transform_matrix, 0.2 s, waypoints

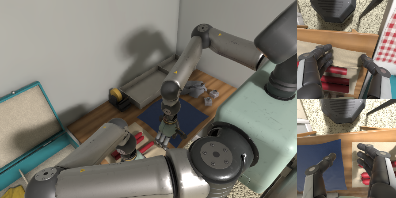R 364 25 46, 0 -1 -100, 1 100 -1, 55, tips 0 -37 145, 23 36 147, 0 36 147, -23 36 147. L 370 237 26, 0 -9 -100, 1 100 -9, 73, tips 0 46 145, 23 -45 146, 0 -45 147, -23 -45 147. Base. Camera -5 495 886, 53 -50 -69, -70 -71 -3
right matrix: -1.000 0.007 -0.005 0.364 0.007 1.000 -0.009 0.025 0.005 -0.009 -1.000 0.046; gripper: 0.055; thumb: 0.000 -0.037 0.145; index: 0.023 0.036 0.147; middle: 0.000 0.036 0.147; ring: -0.023 0.036 0.147
left matrix: -1.000 0.010 -0.004 0.370 0.010 0.996 -0.089 0.237 0.003 -0.089 -0.996 0.026; gripper: 0.073; thumb: 0.000 0.046 0.145; index: 0.023 -0.045 0.146; middle: 0.000 -0.045 0.147; ring: -0.023 -0.045 0.147
base: 0.000 0.000 0.000

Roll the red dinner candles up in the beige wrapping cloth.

right matrix: -1.000 0.003 -0.004 0.363 0.003 1.000 -0.009 0.025 0.004 -0.009 -1.000 0.047; thumb: 0.000 -0.036 0.145; middle: 0.000 0.035 0.147; ring: -0.023 0.035 0.147
left matrix: -1.000 0.010 -0.003 0.370 0.010 0.996 -0.091 0.237 0.003 -0.091 -0.996 0.020; gripper: 0.074; thumb: 0.000 0.047 0.145
base: 0.001 0.000 0.000
